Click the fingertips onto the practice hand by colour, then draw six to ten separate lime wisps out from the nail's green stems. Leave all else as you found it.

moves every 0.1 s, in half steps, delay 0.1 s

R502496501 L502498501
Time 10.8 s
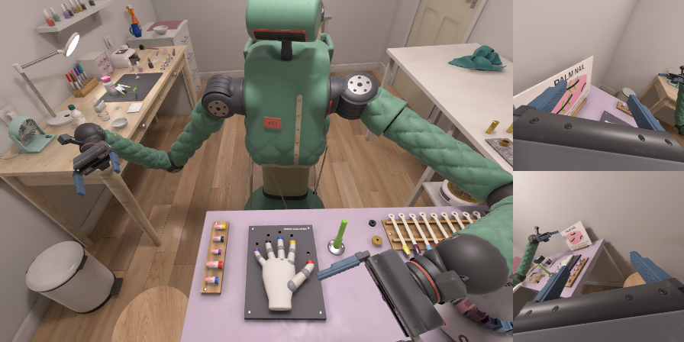C545 R377624370547515413414530458110e373715491 L523609279406523474471488595110e670647358

B497501499
B487503496
B475505491
R504494509 B462508487
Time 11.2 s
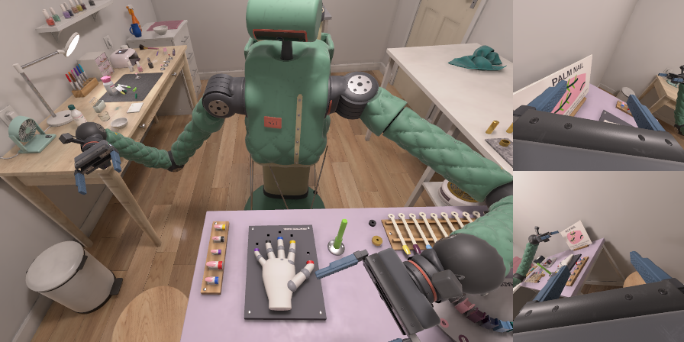C545 R377625373547515413414530459110e374715494 L522610281406523475472488595110e670647360

L504490509 B452510483
B444512481
B437514478
B434515477
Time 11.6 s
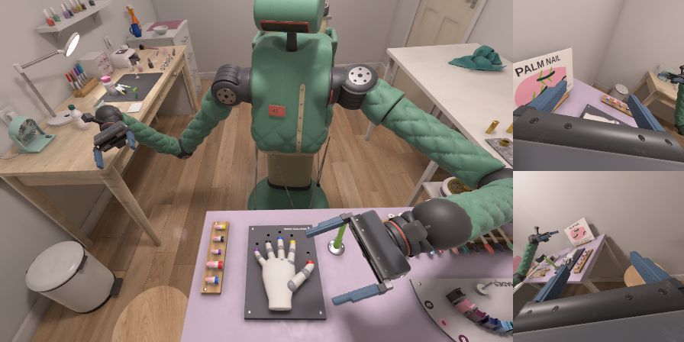C545 R379624401543515411412530463110e381715518 L520609302405523479476488596110e671646371

B434514477
B437513479
B444512481
B452511483
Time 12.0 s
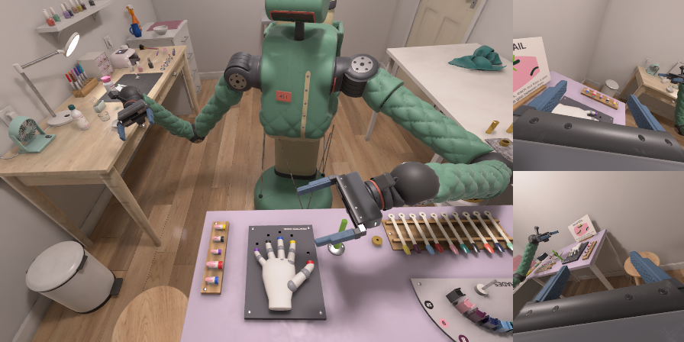C545 R383624436537515408410530469110e393715552 L518609328404523485482488598110e673647387

B463508487
R501498498 B474505491
B487502496
hold
